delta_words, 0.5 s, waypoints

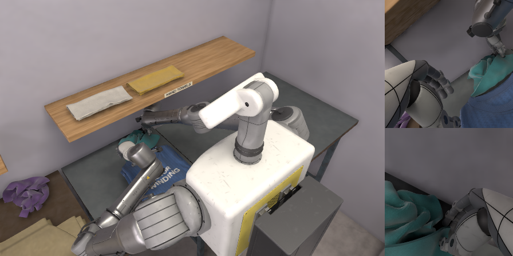R -243 1114 1191, 7 99 -13, -48 14 86, 21, tips 16 33 134, 25 70 135, 7 70 135, -11 68 131. L -273 981 876, -16 97 20, 61 26 -75, 43, tips 14 -21 134, 25 -81 135, 6 -80 135, -11 -81 132. Base. Camera 1139, 0 67 74, 100 0 0

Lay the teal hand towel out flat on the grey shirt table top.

R right 4 up 3 near 3 tipnear 1 tipright 1 close 19t502515496i499490498m500493499r500493500 L right 1 tipaway 0 open 1t500500500i500500500m500500500r500500500 B500500500
